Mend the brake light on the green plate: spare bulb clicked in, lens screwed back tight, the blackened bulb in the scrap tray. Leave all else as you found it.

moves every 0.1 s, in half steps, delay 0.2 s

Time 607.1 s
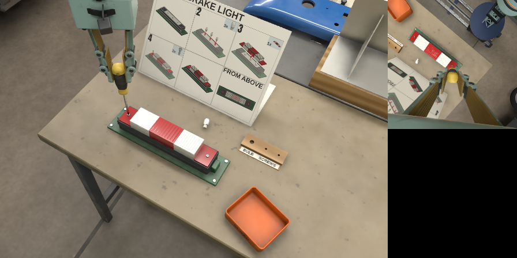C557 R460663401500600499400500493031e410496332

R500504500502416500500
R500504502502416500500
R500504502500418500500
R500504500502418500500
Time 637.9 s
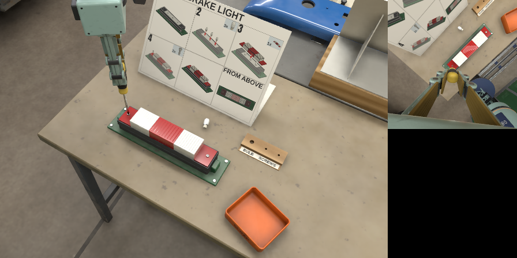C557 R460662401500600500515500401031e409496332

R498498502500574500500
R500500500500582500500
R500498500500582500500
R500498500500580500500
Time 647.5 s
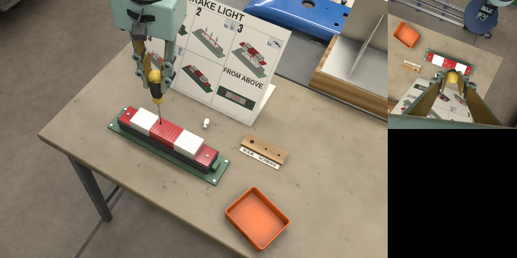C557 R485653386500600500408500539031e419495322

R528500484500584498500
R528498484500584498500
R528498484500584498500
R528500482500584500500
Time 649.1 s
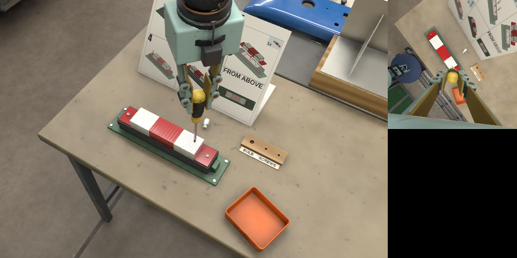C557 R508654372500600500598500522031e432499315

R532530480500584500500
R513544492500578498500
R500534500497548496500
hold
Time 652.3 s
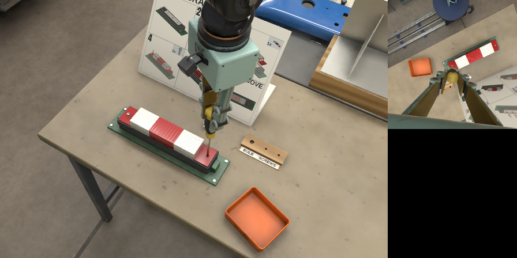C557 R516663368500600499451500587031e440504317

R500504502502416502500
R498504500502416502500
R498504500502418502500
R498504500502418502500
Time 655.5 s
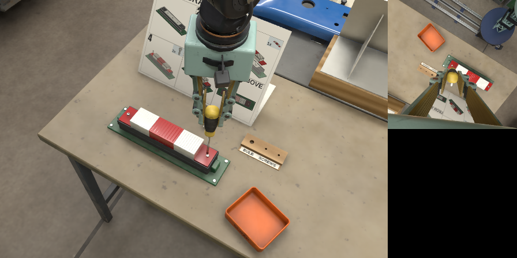C557 R516661368500600500402500522031e439503316

R500500500500584500500
R500500500500584500500
R502498500500582500500
R502498500500582500500
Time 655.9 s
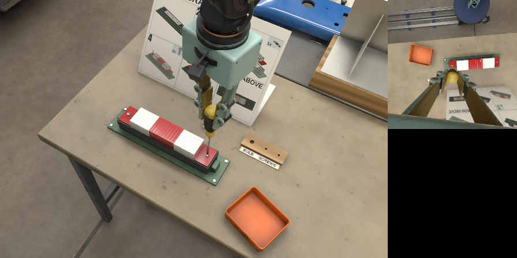C557 R516661368500600500433500575031e439503316

R500500498500584500500
R500500498500584500500
R500500500500584500500
R500498500500582500500
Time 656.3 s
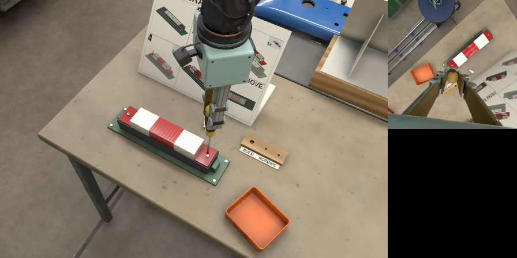C557 R516661368500600500489500599031e439503316

R500500500500582500500
R500500498500584500500
R500500498500584500500
R500500498500582500500
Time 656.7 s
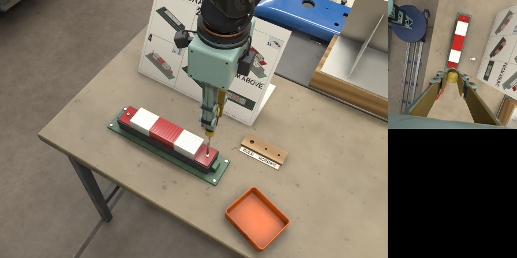C557 R516661368500600500549500587031e439503316

R500498500502582500500
R500500500502584500500
R500500498500584500500
R500500500500582500500
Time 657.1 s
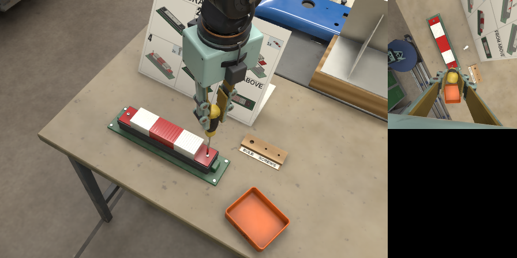C557 R516661367500600500591500542031e439503316

R498498500500572500500
R498498500500542500500
R500500500
hold
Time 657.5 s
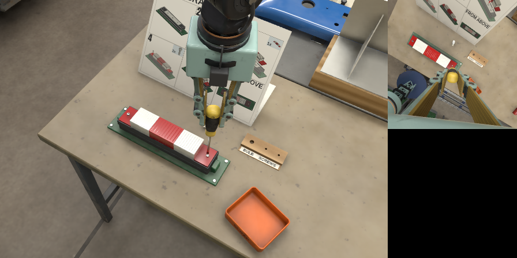C557 R516661367500600500599500484031e439503315

R500500500500500500500
R500500500500502500500
hold
R500500500
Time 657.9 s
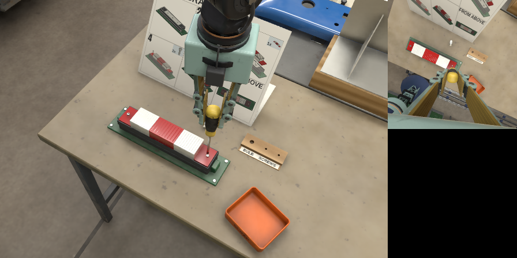C557 R516661367500600500598500478031e439503315

hold
R500500498
R500504498
R500510498
R500512500500490500500
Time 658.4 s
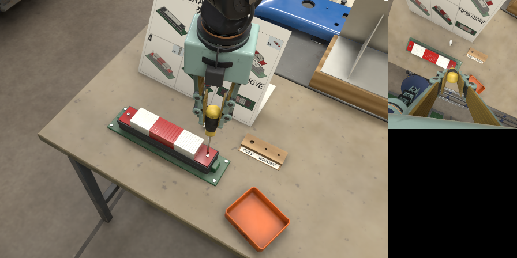C557 R516661367500600500597500477031e439503315

R502508500500460500500
R500502502500430500500
R502502502500418500500
R500502502500416500500
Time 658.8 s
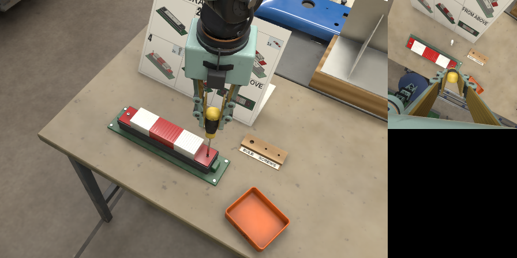C557 R516663367500600500599500490031e440504316

R500502502500416500500
R500502502500416500500
R500502502500416500500
R500502500500416500500
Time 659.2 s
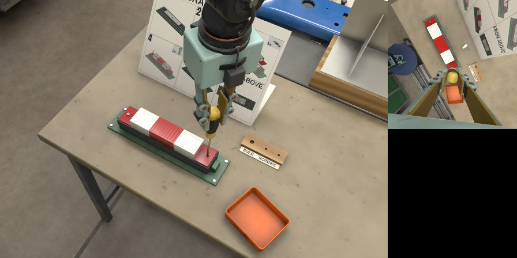C557 R516663367500600500587500549031e440504316

R500502500502418500500
R500502502502418500500
R500502502500416500500
R500502502500416500500
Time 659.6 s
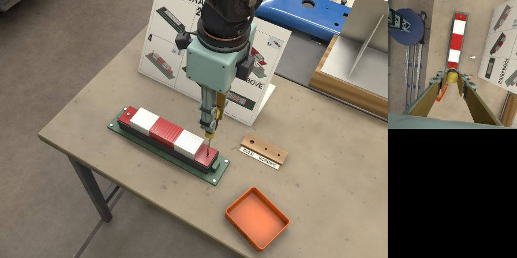C557 R516663367500600500542500591031e440504316

R498502502500416500500
R498502502500416500500
R498502502500418500500
R500502500502418502500
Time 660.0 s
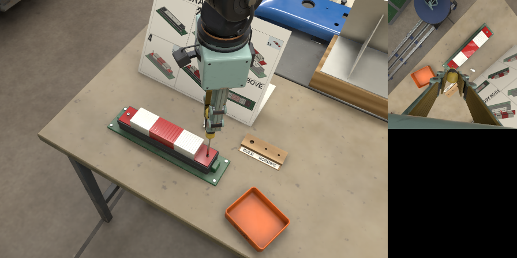C557 R516662367500600500481500598031e440504316

R500502500502416502500
R500502500502416502500
R498502500500418500500
R498502500500418500500
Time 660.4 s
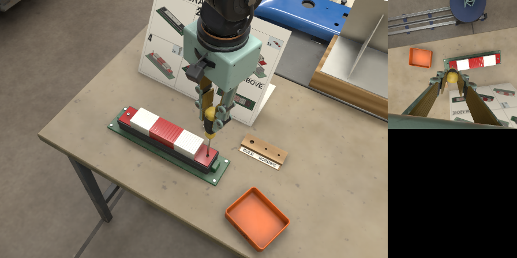C557 R516662367500600500427500569031e440504316

R498502500500416502500
R500502500500416502500
R500502500500418502500
R498502498502418502500
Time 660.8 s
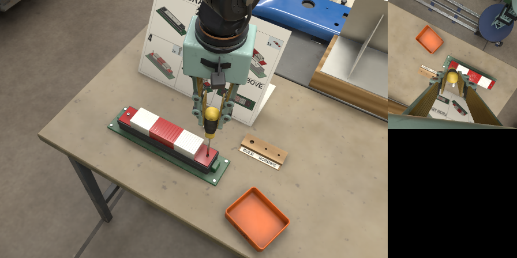C557 R516662368501600500401501513031e440504316

R498502498502416500500
R500502498500416502500
R500502500498418502500
R500502500500418500500
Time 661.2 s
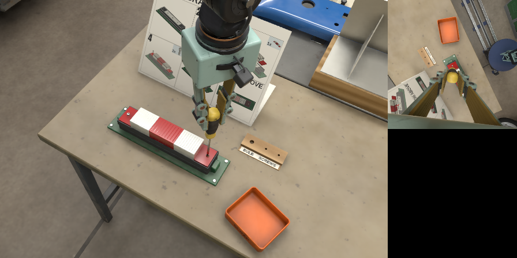C557 R516662367501600500412501453031e439503316

R498502498500416500500
R500502498500416500500
R500500500500434502500
R500492500500466500500
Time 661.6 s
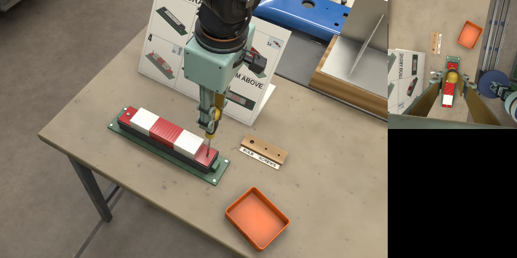C557 R516662367501600500456501410031e439503316

R500488500500506500500
R500490502500548500500
R500496502500574500500
R498500502500580500500
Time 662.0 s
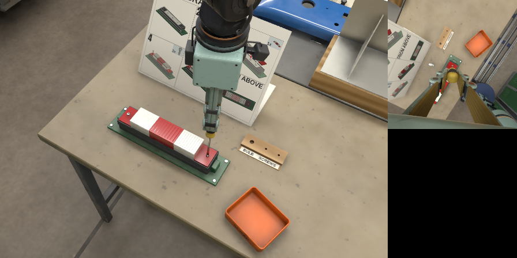C557 R516661367500600500481500402031e439503315

R500498500500580500500
R500500500500582500500
R500500500500582502500
R500500502500582500500
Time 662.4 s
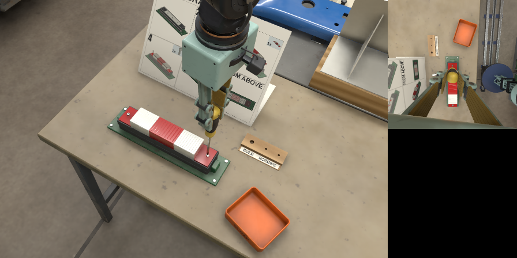C557 R516661367501600500431501428031e439503315

R502498502500582500500
R500498502500582500500
R500500500500582500500
R500500500500582500500
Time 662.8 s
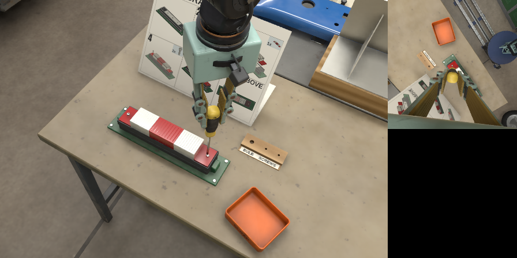C557 R516661368500600500402500481031e439503316

R502500500500582500500
R502500500500582500500
R500500500500584500500
R500500500500584500500
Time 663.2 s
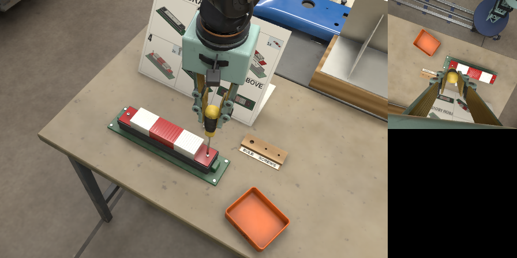C557 R516661368500600500409500541031e439503316

R502500500500582500500
R502500500500582500500
R500498500500582500500
R500498500500582500500
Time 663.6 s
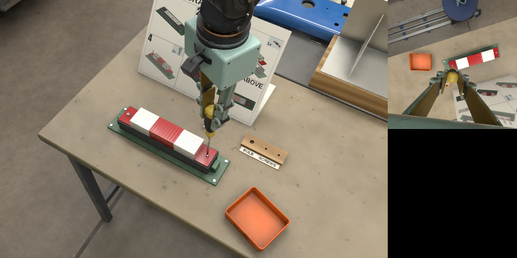C557 R516661368500600500450500586031e439503316

R500500500500582500500
R502500498500582500500
R502500498500582500500
R500498498502584500500
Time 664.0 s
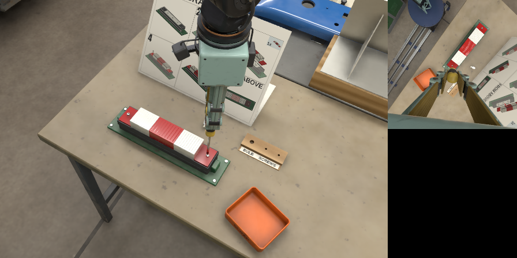C557 R516661368500600500509500600031e439503316

R500500500502582500500
R500500500500582500500
R500500500500582500500
R498500500500582500500
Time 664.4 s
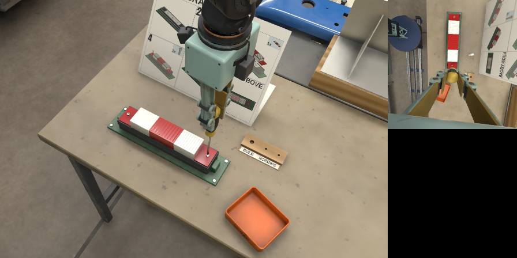C557 R516661367500600500565500576031e439503315

R498498498500582500500
R500500498500568500500
R500500498500536500500
R500500500
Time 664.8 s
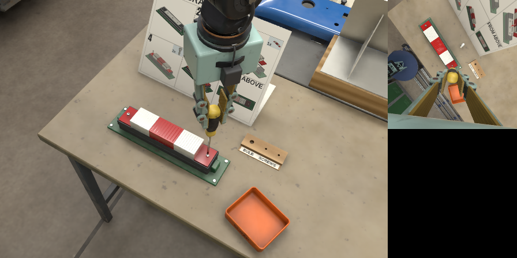C557 R516661367500600500597500524031e439503315

hold
hold
R500500500500534500500
R498502500500564500500
